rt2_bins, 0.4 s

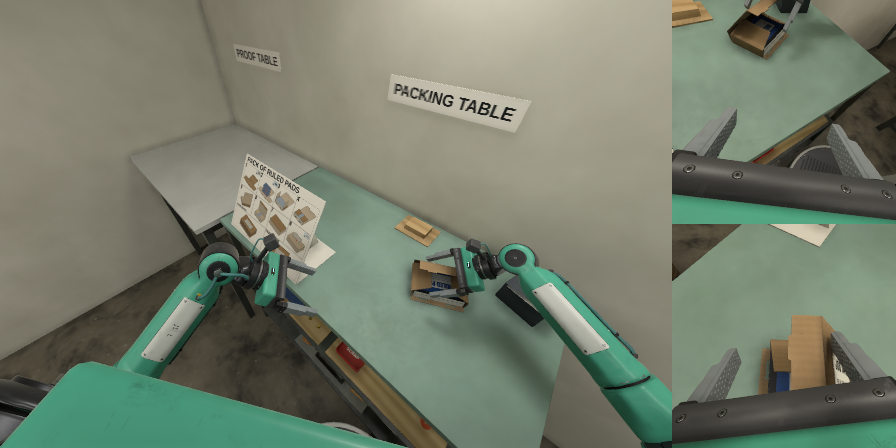R 581 -177 1005, 8 75 -66, 97 8 22, 100. L 416 138 1089, 22 -78 -58, -96 -29 3, 100. Base. Camera 135 17 1592, 71 15 -69, 20 -98 0

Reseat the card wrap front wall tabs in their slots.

0 128 128 128 128 128 128 24 154 62 128 128 131 130 23 128 128 128
